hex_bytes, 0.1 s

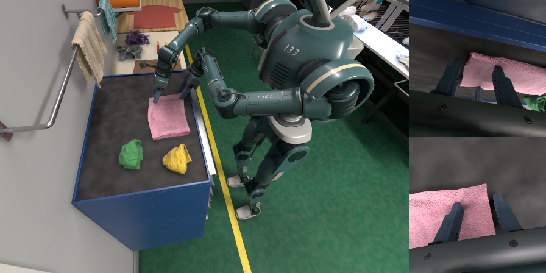R -204 652 737, -35 92 -17, -21 10 97, 46. L -86 650 764, -54 82 -22, 25 -9 -96, 46. Base. Camera 1639, 3 79 62, 100 -4 0

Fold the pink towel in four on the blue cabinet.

7FB80980E80080080094C8037FF81480080080095C800800800
